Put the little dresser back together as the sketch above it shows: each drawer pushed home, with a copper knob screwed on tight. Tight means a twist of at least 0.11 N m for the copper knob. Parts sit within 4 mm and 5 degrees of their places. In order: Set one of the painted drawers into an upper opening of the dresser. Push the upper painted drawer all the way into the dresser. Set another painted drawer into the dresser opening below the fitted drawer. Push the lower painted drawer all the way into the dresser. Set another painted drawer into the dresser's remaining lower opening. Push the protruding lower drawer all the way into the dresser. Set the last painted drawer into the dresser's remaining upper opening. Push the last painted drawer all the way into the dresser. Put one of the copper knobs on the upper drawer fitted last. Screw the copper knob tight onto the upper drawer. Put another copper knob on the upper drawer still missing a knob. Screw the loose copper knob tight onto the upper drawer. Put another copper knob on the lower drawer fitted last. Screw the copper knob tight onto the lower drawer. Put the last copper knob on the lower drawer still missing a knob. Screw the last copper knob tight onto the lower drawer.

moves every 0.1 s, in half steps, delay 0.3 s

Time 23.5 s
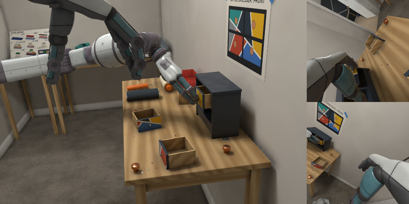C522 R472528364500600500599499511119t521486652i530630654m506630655e402529269 L525594499555582516472499596113t521509653i530375655m509376654e389567555

hold
Lm494497501
Lm493497500
L511504502
Lm493497500
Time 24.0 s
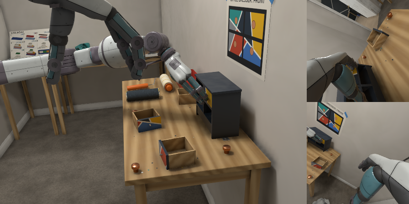C522 R472528364500600500599499511119t521486652i530630654m506630655e402529269 L533595499555582516472500596113t521509653i530375655m508376654e394567551

Lm493497500
L506504502m492497501
L487502498
L462500496499492502500m493497500
L432496494492478505500
L411492494487464508500m504501500e431484555
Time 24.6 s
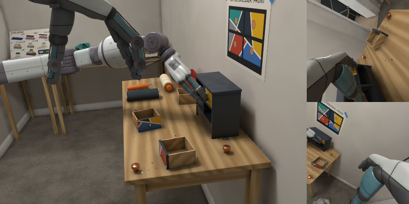C522 R472528364500600500599500511119t521486652i530630654m506630655e402529269 L532596500555582516473499596114t521509653i530375655m505375655e394567551

L411490497486454510500m506502500e434478550
L423492500483446511500e447482537
L437498502484442513500e462486525
L447496504485442512500e476488515
L451498506488442511500e483490511
